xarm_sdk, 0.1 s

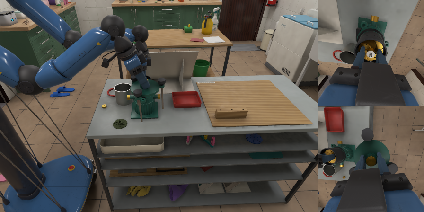R 671 -71 316, 38 10 -92, 24 -97 0, 36. L 643 159 206, 0 -1 -100, 1 -100 1, 36. Base. Camera 729 -718 682, -1 80 -59, 100 0 -1
right.set_servo_cartesian([670.9, -71.4, 316.3, -179.7, -23.1, 13.9])
right.set_gripper_position(321)
left.set_servo_cartesian([642.5, 159.4, 205.6, 179.6, 0.0, 0.7])
left.set_gripper_position(322)
base.move(0.0, 0.0, 0.0)

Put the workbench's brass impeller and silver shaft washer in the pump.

right.set_servo_cartesian([670.0, -71.5, 318.5, -179.7, -23.2, 13.9])
right.set_gripper_position(0)
left.set_servo_cartesian([641.9, 159.4, 206.0, 179.6, -0.1, 0.7])
left.set_gripper_position(321)
